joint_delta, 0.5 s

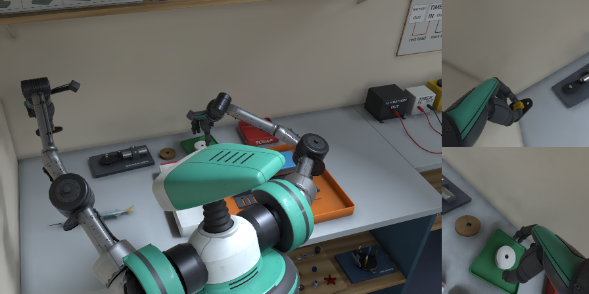R joints 105 65 -73 97 -113 76 -139, 639 -334 57, 0 1 -100, 99 -17 0, 74, tips 15 2 124, 24 91 125, 7 91 125, -10 40 66, -22 39 60. L joints 129 12 -72 27 80 -81 1, 754 163 238, 0 -1 -100, -97 25 0, 2, tips 15 -34 124, 16 -58 126, 7 -45 63, -10 -43 56, -22 -42 51. Torso joints 111. Base. Camera -539 532 1113, 62 -50 -60, -61 -79 3

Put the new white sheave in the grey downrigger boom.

R465511488513479460517499t500500500i500500500m500500500r500500500l500501500 L500500500500500500500498t501489497i502512496m500500501r500500500l500500500 B500500500
